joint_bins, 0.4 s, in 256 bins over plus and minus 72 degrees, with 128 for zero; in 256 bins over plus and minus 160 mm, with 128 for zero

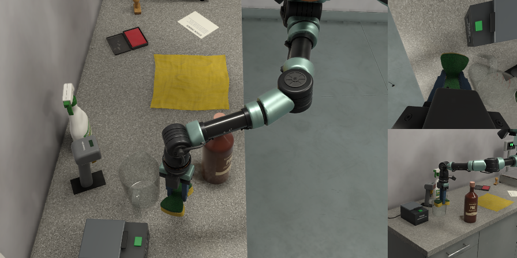R joints -21 90 100 69 88 79 124, 583 -116 162, 4 0 -100, 14 -99 1, 30. Torso joints 743. Camera 1073 179 1217, -54 -27 -80, -45 89 0

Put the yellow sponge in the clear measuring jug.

143 134 123 124 122 137 117 85 128
